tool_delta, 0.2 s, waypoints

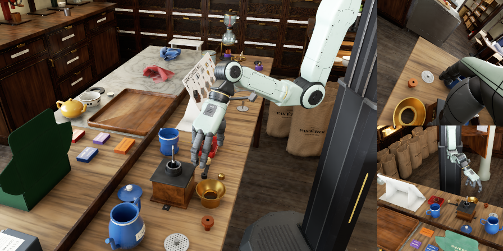R 70 599 828, -1 100 0, -55 0 -83, 115, tips 19 -11 148, 31 124 150, 8 123 150, -13 48 79. Base. Camera 817, 0 52 86, 100 0 0

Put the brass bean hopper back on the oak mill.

R512497504500501493500t500500501i500500500m500500500r500500500 B500500500
